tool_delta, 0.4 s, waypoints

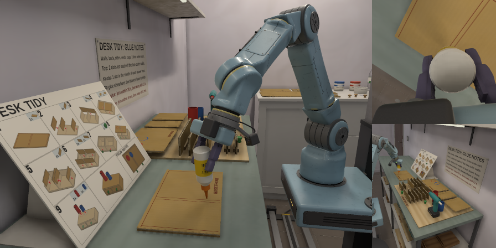R 42 236 527, -36 90 -25, -59 -1 81, 37. Base. Camera 1205, -1 26 96, 100 3 0

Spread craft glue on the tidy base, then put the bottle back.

R498499502500500500496 B500500500
